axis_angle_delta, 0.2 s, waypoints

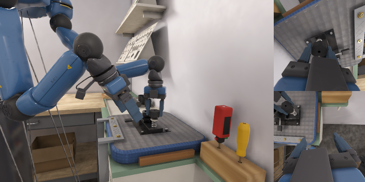R 483 -266 219, 47 23 -85, 44 -90 0, 94. L 594 -50 146, 0 0 -100, -95 32 0, 51. Base. Camera 491 -733 368, 3 98 -17, 100 -3 1

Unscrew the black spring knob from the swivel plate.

right position: -0.1 0.1 0.0
left position: -0.1 0.1 0.0; rotation: 0.00 0.00 1.00 49.3; gripper: 4.1
base: 0.0 0.0 0.0
